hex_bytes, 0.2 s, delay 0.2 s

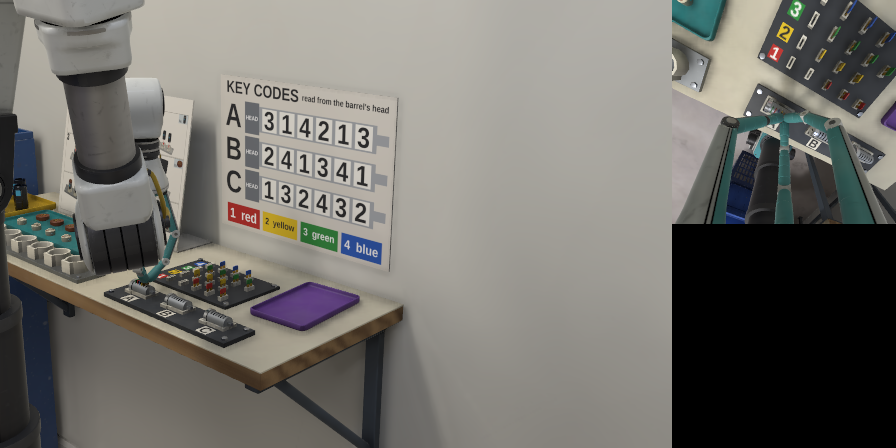R -306 480 1285, 0 100 0, 76 0 -65, 0, tips 0 -7 200, 5 3 200, -5 4 199. Camera 524, 1 28 96, 100 -3 0

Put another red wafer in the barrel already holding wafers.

8017FF80C800800800FA18007F080281E8088027EB811802
